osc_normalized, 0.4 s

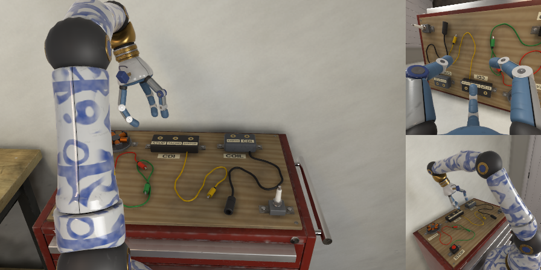R 489 -14 195, -26 -32 -91, 44 80 -41, 72, tips 0 -49 147, 36 20 147, -35 20 147. Base. Camera -281 -185 620, 85 4 -53, 5 -100 0

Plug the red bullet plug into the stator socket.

[0.229, 0.256, -0.460, -0.204, 0.097, -0.264, 0.47, 0.000, 0.094, -0.001, -0.079, -0.038, 0.000, 0.055, -0.032, 0.000, 0.000, 0.000, 0.000]
